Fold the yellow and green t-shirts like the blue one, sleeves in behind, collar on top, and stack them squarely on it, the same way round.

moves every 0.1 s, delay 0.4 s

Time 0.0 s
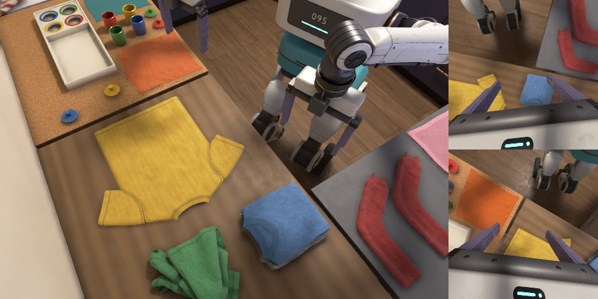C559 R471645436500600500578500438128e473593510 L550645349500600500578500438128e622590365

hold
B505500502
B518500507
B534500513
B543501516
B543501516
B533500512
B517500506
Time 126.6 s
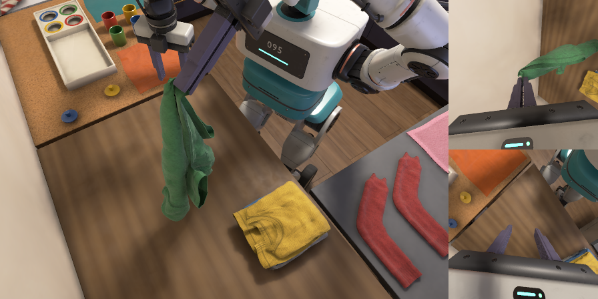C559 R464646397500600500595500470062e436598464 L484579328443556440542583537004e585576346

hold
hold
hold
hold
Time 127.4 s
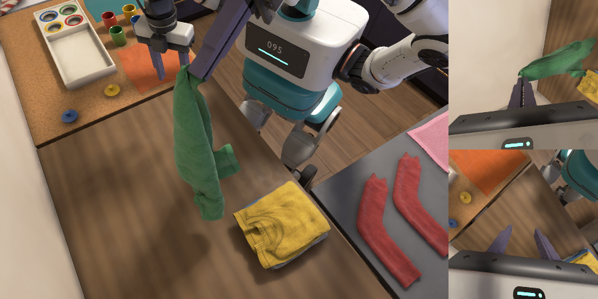C559 R464646397500600500595500470062e436598464 L489574329445553435534585540004e589573349

B500500441
B500500437
R500500501 B500500440
B500500448
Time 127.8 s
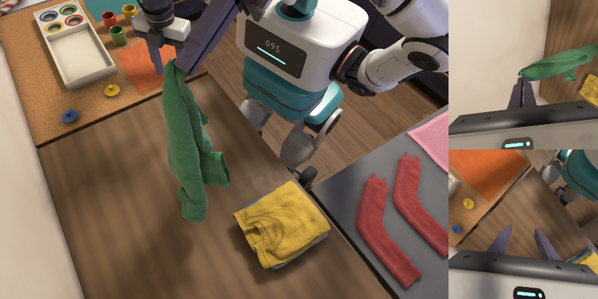C559 R462646404500600500593501463062e438598470 L481574333441553439537585538004e584573348

B500500462
R500500499 B500500479
L501500499
R501500498 L501500498
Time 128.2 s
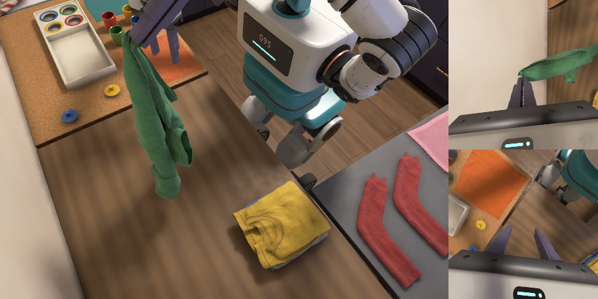C559 R456646422500600500585500447062e445598492 L462574350431553451544585530004e566573345

hold
R500500500
hold
hold
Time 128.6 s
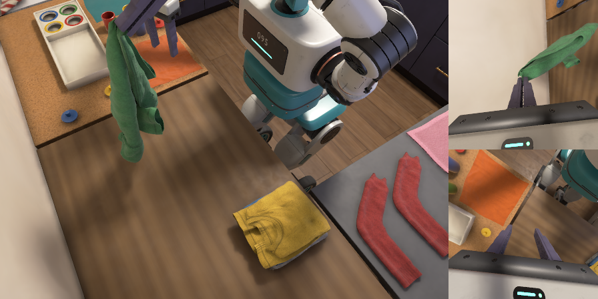C559 R455646428500600500581500442062e449598500 L457574355428553455545585528004e558573345

hold
hold
hold
hold
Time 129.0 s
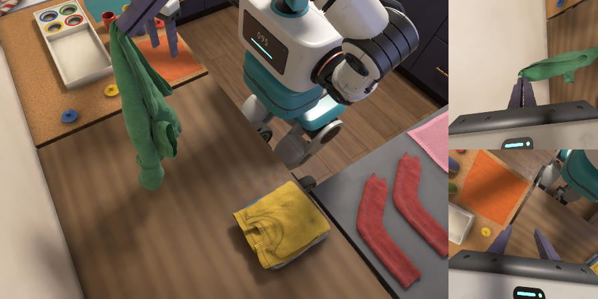C559 R455646428500600500582500442062e449598500 L458574355428553455545585528004e559573344

hold
hold
hold
hold
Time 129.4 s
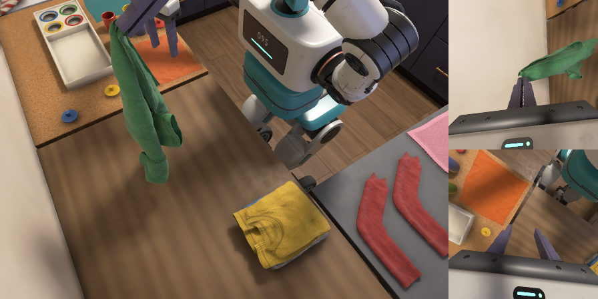C559 R455646428500600500582500442062e449598500 L458574355428553455545585528004e559573344

hold
hold
hold
hold
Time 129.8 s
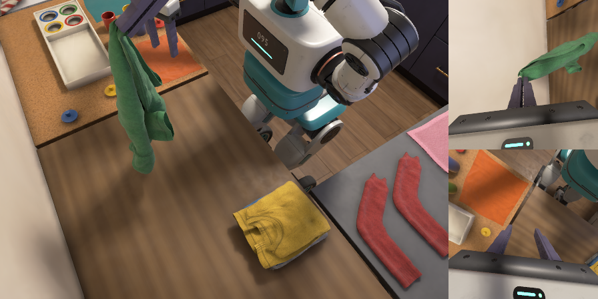C559 R455646428500600500582500442062e449598500 L458574355428553455545585528004e559573344

hold
hold
hold
hold
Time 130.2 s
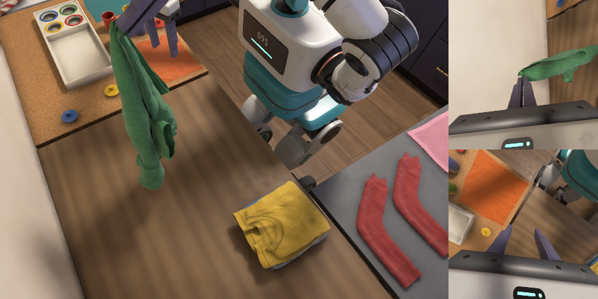C559 R455646428500600500582500442062e449598500 L458574355428553455545585528004e559573344

hold
hold
hold
hold
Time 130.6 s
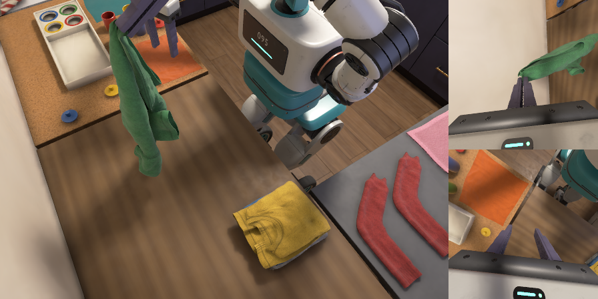C559 R455646428500600500582500442062e449598500 L458574355428553455545585528004e559573344

hold
hold
hold
hold
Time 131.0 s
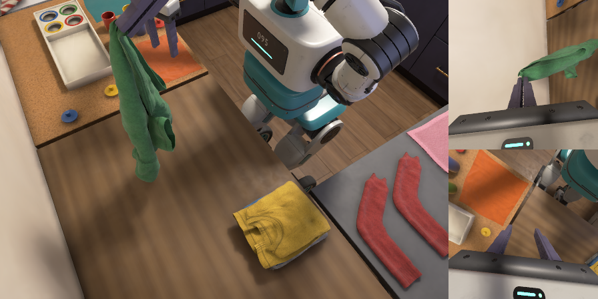C559 R455646428500600500582500442062e449598500 L458574355428553455545585528004e559573344

hold
hold
hold
hold
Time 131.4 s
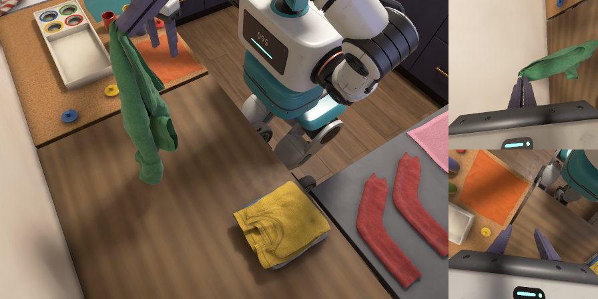C559 R455646428500600500582500442062e449598500 L458574355428553455545585528004e559573344

hold
hold
hold
hold
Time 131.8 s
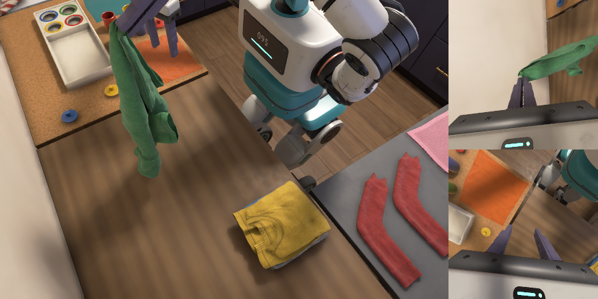C559 R455646428500600500582500442062e449598500 L458574355428553455545585528004e559573344

hold
hold
hold
hold
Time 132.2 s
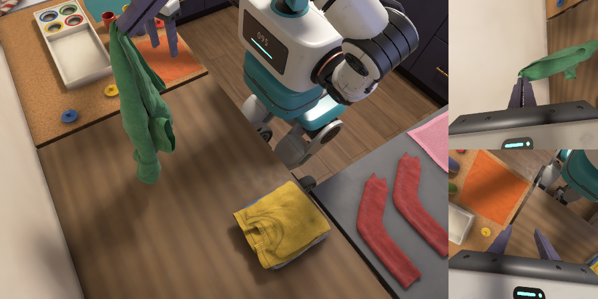C559 R455646428500600500582500442062e449598500 L458574355428553455545585528004e559573344

hold
hold
hold
hold
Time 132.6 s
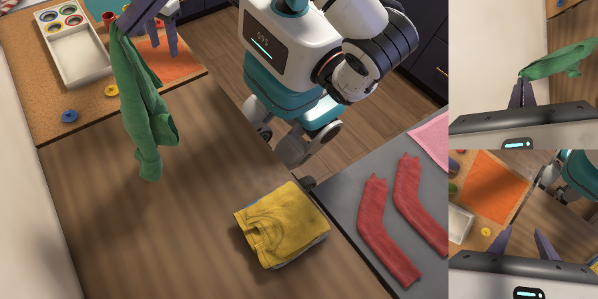C559 R455646428500600500582500442062e449598500 L458574355428553455545585528004e559573344

hold
hold
hold
hold
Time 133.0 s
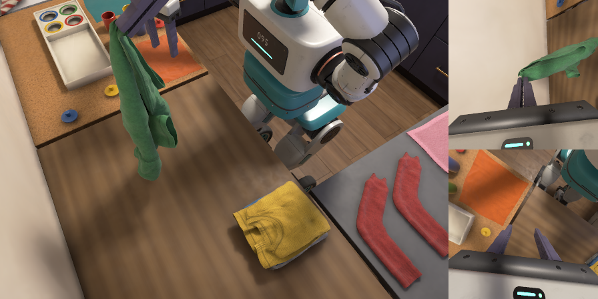C559 R455646428500600500582500442062e449598500 L458574355428553455545585528004e559573344

hold
hold
hold
hold
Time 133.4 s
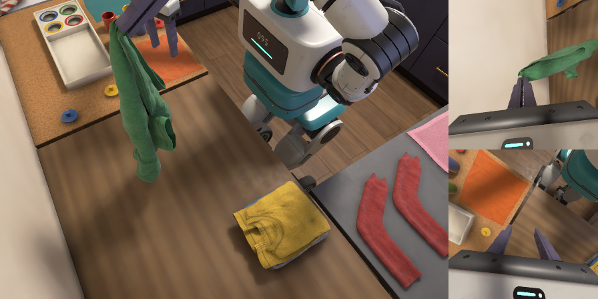C559 R455646428500600500582500442062e449598500 L458574355428553455545585528004e559573344

hold
hold
hold
hold
